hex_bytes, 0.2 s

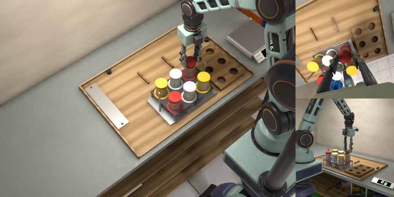R 116 1122 945, 0 100 -1, 86 0 51, 49. Base. Camera 1286, -4 83 56, 100 5 0

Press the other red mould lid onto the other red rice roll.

800800800800800800BB4800800800
